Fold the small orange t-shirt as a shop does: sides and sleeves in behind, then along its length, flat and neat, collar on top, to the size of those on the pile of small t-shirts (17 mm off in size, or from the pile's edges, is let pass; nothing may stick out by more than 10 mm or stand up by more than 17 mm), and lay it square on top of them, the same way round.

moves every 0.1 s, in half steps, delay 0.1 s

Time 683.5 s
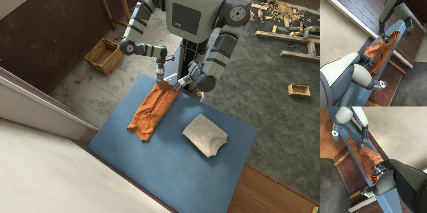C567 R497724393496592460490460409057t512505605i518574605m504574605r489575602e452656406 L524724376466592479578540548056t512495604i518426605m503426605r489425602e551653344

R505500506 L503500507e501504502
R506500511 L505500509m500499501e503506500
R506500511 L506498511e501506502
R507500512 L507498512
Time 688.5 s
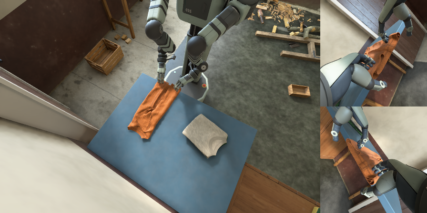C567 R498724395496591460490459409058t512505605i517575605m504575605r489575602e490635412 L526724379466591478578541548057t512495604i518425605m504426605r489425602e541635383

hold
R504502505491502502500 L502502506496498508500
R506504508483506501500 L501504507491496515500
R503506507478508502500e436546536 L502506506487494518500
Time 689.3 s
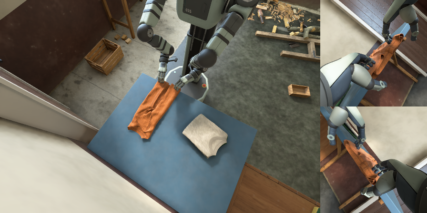C567 R499726395489581443486442420058t512505605i517575605m504575605r489575602e477646421 L526726379453581466567558547057t512495604i518425605m504425605r489425602e554645374

R504504502480506504500t501501500i500498500m500498500r500498500 L500504503488496517500t500498500i500503500m500502500r500502500
Rt501504500m500499500r500496500 L498502501t500496500m500501500r500504500
R500496497494502499500t501515499i500492500m500496500r500495500 L497498500t501487500i500507500m500503500r500506500e491498505
R500494497t500502500i500498500m500497500r500498500 L496494498498500501500t500498500i500503500r500502500e488490502
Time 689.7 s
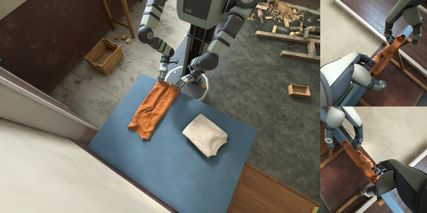C567 R500727395486575435484433427056t513506605i517574605m504574605r489573602e476653425 L525727379446575460560567545054t512494604i518427605m504426605r489427602e558652374

R500494497500500500500t500501500i500496500m500495500r500496500 L497494500t500498500i500504500m500505500r500503500e493492501
R500496497t500499500i500496500m500495500r500496500 L497494500t499500500i500503500m500505500r500503500
R500494497t500503500i500495500m500495500r500495500 L497494500t500497500i500504500m500505500r500505500
R499494496t500504500i500495500m500495500r500495500 L496494498t500496500i500504500m500505500r500505500
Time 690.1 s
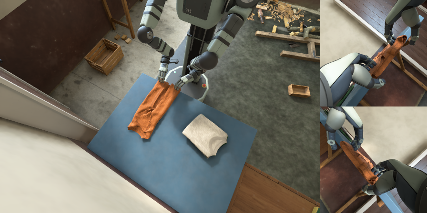C567 R500726394486574435484433427044t513511604i517568605m504568605r489568602e476652424 L524726379446574460559567544043t512489605i518433605m504431605r489432602e557650374

R499494496t500505500m500498500r500495500 L496494498t500496500i500505500m500504500r500505500
R500496497t501518497i500490499m500495499r500495500 L497494500502500499500t500496500i500504500m500504500r500504500
R500494497503500500500t500501500i500498500m499498500r500498500 L497494500503500497500t500496500i500505500m499504500r500504500
R500492497506500498500t499500500i500496500m499495500r500496500 L497494500503500495500t500496500i500504500m499504500r500504500
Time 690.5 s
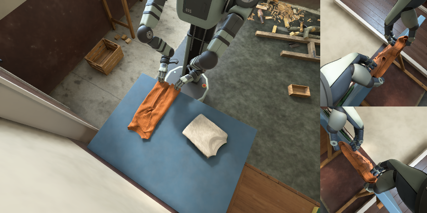C567 R499725393486574435484433427027t513523604i517560605m504563605r489562602e476651424 L523725378447575460560566545034t513484605i517438605m504437605r489438602e557649374

R500492497509500498500t499499501i500496500r500495500 L497492500504500492500t500496500i500504500m500504500r500505500
R499492496513500497500i500495500m500495500r500495500 L496492498507500489500t500496500i500504500m500504500r500504500
R499492496516500497500t500503500i500495500m500495500r500495500 L496492498510500487500t500496500i500504500m500504500r500505500
R499490496517500496500t500504500i500496500m500495500r500495500 L497490497512500486500t500495500i500504500m500504500r500504500
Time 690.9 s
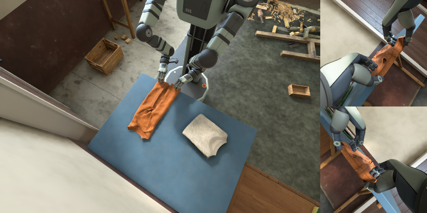C567 R499723392487579441483439422023t513522604i517556605m503559605r489557602e475648422 L523724377451579464564561547024t513479605i517443605m503442605r489443602e555645373

R501492494522500495500t500504500i500495500m500495500r500495500 L497490497512500483500t500495500i500504500m500504500r500505500
R501492494526500494500i500495500m500495500r500495500 L496490498515500480500t500496500i500504500m500504500r500504500
R501490494528500493500t500504500i500495500m500495500r500495500 L494492499517500476500t500495500i500505500m500504500r500505500
R502492496522500495500t500504500i500494500m500495500r500495500 L496492498514500479500t500495500i500505500m500504500r500505500
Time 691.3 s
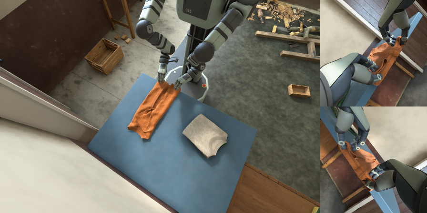C567 R499722391490588454481453413014t513525604i517551606m503553605r489551602e477639418 L522722377462588473571547553014t513474605i517448605m503446605r489449602e549636375

R499494498516502497500t500504500i500494500m500495500r500495500 L499494498509498485500t500495500i500505500m500505500r500505500
Rt500504500i500494500m500495500r500495500 Lt500495500i500505500m500505500r500505500
Rt500505500i500493499m500494500r500494500 Lt500495500i500506500m500505500r500505500
Rt500505500i500492498m500494500r500494500 Lt500494500i500506500m500505500r500505500
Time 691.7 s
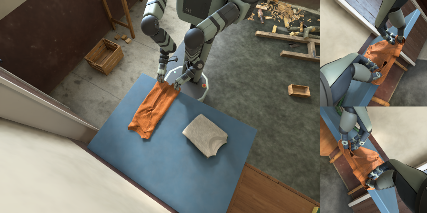C567 R498721391492593463480462410005t513529605i518546606m503547606r489545603e486629412 L522722377470593477574537556003t513469605i518453606m503452605r489455602e537627386

Rt500506500m500493500r500494500 L501498502t500494500i500507499m500505500r500505500
Rm501492499 Lt500492499i500507498m500505500r500505500
Rt501514495i499492497m501494497 Lt500494499i500504499m500506500
Rt503530487i498483492m501489494 Lt500496498m500507499
